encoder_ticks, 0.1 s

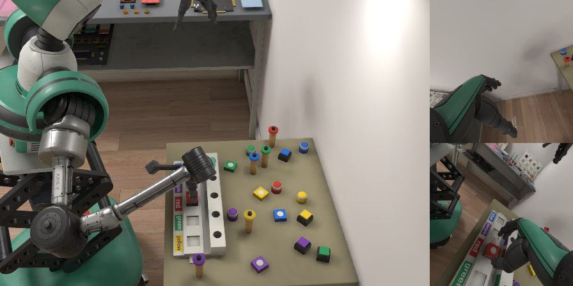R joints -33 57 68 118 114 -95 -60, 329 -416 61, 0 4 -100, 40 92 4, 50, tips 14 13 124, 23 78 126, 6 78 125, -10 40 61, -22 40 54. L joints 134 21 -78 95 82 -99 73, 512 -16 288, 0 0 -100, -100 0 0, 96, tips 15 12 123, 21 -106 124, 4 -106 125, -13 -107 122, -28 -104 102. Torso joints 131. Base. Camera 27 -1178 960, 32 67 -67, 91 -42 1
1669,2702,2826,3393,3346,970,1362,50,14,13,124,23,78,126,6,78,125,-10,40,61,-22,40,54,3573,2290,1156,3134,2983,922,2876,96,15,12,123,21,-106,124,4,-106,125,-13,-107,122,-28,-104,102,131,0,0,2048

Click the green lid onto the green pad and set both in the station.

1665,2758,2810,3404,3327,1058,1448,50,15,14,124,23,79,126,6,79,125,-10,40,64,-21,40,59,3574,2290,1157,3134,2983,922,2875,96,15,12,123,21,-106,124,4,-106,125,-13,-107,122,-28,-104,102,131,0,0,2048
